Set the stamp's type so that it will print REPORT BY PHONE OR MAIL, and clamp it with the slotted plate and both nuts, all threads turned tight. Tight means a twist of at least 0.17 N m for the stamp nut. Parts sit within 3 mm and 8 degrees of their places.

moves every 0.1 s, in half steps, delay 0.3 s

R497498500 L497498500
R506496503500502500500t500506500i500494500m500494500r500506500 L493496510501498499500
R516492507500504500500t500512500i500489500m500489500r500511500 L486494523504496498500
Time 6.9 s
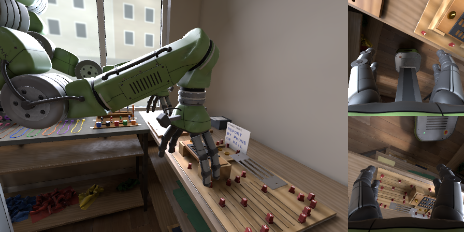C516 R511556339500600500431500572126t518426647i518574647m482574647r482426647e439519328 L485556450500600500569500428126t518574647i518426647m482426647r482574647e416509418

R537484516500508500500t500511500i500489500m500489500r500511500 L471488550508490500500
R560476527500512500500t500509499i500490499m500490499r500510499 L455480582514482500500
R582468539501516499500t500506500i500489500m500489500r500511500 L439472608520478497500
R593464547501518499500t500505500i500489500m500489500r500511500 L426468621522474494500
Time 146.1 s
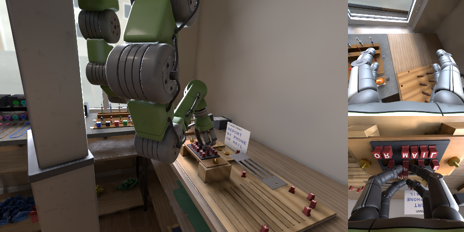C516 R542581417532594512463501593010t518487647i518512647m482507646r482493646e494544341 L448520557510562578596474508126t518574647i518426647m482426647r482574647e435534453

R500472497t500497500m500509500
R499472499i500503500
R491480497497502503500m500504501r500496501
R469486495495506511500i500499500
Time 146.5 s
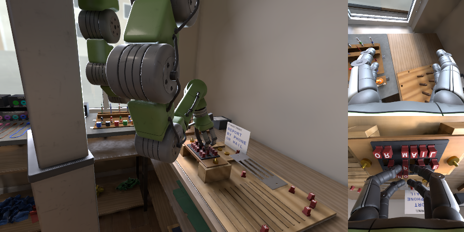C516 R542579417532594511464501593018t518483647i518516646m482511646r482489646e494543341 L448520557510562578596474508126t518574647i518426647m482426647r482574647e435534453

R443492493493508521500
R418492493491512530500
R401494502490516537500
R402498528491518541500
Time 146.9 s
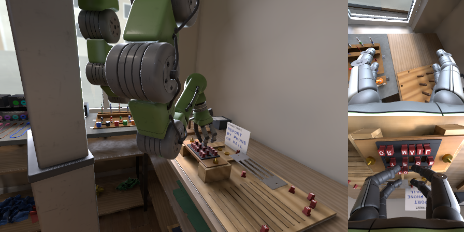C516 R541575416530595510465501594022t518481647i518519646m482518646r482482646e495542343 L448520557510562578596474508126t518574647i518426647m482426647r482574647e435534453

R411506556491520544500
R427534579493520545500
R443562592494518544500
R457568586497516538500
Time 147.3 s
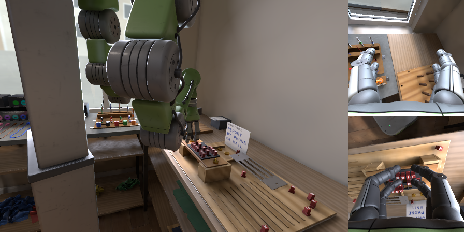C516 R520574418505600501476501597021t518481647i518518646m482518647r482482647e496538348 L448520557510562578596474508126t518574647i518426647m482426647r482574647e435534453

R466558570501514531500
R480544541503508520500
R489532517503504508500
R496520502
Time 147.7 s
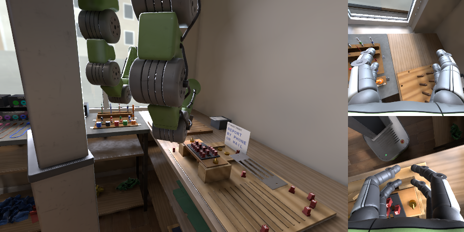C516 R505585436475597496489502599021t518481647i518518646m482518647r482482647e501542366 L448520558510562578596474508126t518574647i518426647m482426647r482574647e435534453

R500512497
R501508499
hold
hold
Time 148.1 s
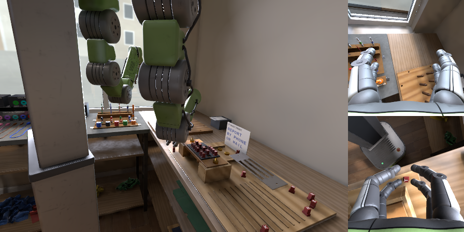C516 R502592442466594497493501600021t518481647i518518646m482518647r482482647e503544370 L448520557510562578596474508126t518574647i518426647m482426647r482574647e435534453

hold
R500500497
hold
R500502497t500503500i500498500m500497500r500503500
